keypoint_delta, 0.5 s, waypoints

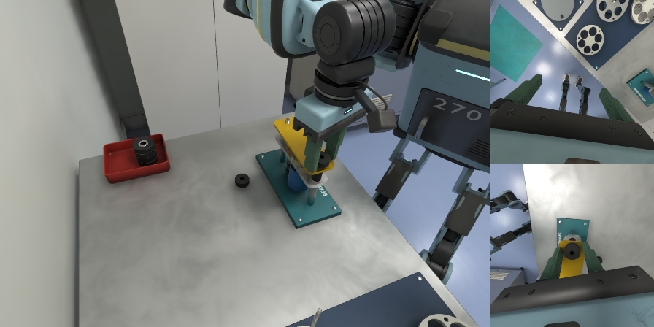R 128 357 372, 0 100 0, -79 0 -61, 39. L 366 275 159, 0 100 0, -78 0 63, 110. Base. Camera 491, 0 71 71, 100 -1 0

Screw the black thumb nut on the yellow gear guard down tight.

R500499500437501521561501480 L500500500 B500500500
